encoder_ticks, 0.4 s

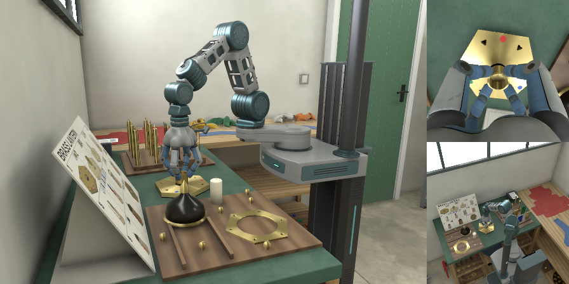R joints 21 -45 15 121 0 44 -35, 516 68 57, 0 0 -100, 52 85 0, 36, tips 0 -26 157, 27 0 157, 0 29 157, -28 0 157. Torso joints 584. Base. Camera 693 1013 394, -28 -93 -24, -96 30 -1
2292,1539,2220,3423,2049,2551,1645,36,0,-26,157,27,0,157,0,29,157,-28,0,157,584,0,0,2048

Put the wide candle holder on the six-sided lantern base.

2294,1536,2230,3435,2051,2524,1645,21,0,-10,149,4,-1,146,0,4,145,-5,-1,145,584,0,0,2048
